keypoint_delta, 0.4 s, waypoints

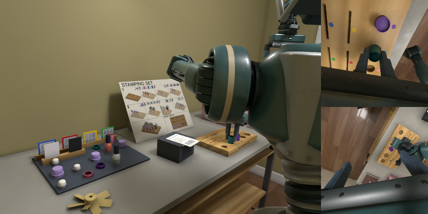R 464 35 855, 0 100 0, -100 0 9, 110. L 339 360 938, 0 100 1, 71 0 -70, 24. Base. Camera 414, 1 24 97, 100 -5 0

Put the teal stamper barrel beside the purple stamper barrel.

R500500500 L500506500497500503503500497 B500500500
